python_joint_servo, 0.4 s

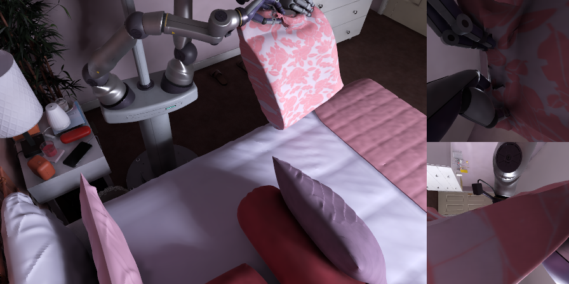R joints -62 56 65 -79 -33 16, 313 503 663, 37 85 -38, -67 53 51, 7, tips 11 37 137, 23 58 137, 5 62 138, -13 60 134. L joints 44 -23 121 -39 -16 -30, 299 643 650, 35 81 -46, -90 16 -41, 8, tips 26 -38 137, 24 -65 139, 6 -62 138, -13 -63 132. Camera 1262 -139 1264, -60 24 -77, 37 93 -1
right.servo_j([-1.084, 0.975, 1.131, -1.371, -0.573, 0.271])
right.gripper.move(0.007)
right.move_thumb(0.011, 0.037, 0.137)
right.move_index(0.023, 0.058, 0.137)
right.move_middle(0.005, 0.062, 0.138)
right.move_ring(-0.013, 0.060, 0.134)
left.servo_j([0.771, -0.408, 2.116, -0.680, -0.275, -0.531])
left.gripper.move(0.008)
left.move_thumb(0.026, -0.038, 0.137)
left.move_index(0.024, -0.065, 0.139)
left.move_middle(0.006, -0.062, 0.138)
left.move_ring(-0.013, -0.063, 0.132)

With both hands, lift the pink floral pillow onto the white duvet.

right.servo_j([-1.086, 0.974, 1.132, -1.361, -0.568, 0.262])
right.gripper.move(0.000)
right.move_thumb(0.020, 0.071, 0.123)
right.move_index(0.022, 0.045, 0.130)
right.move_middle(0.005, 0.051, 0.133)
right.move_ring(-0.012, 0.056, 0.132)
left.servo_j([0.771, -0.413, 2.115, -0.680, -0.280, -0.537])
left.gripper.move(0.000)
left.move_thumb(0.021, -0.068, 0.124)
left.move_index(0.022, -0.044, 0.130)
left.move_middle(0.005, -0.054, 0.133)
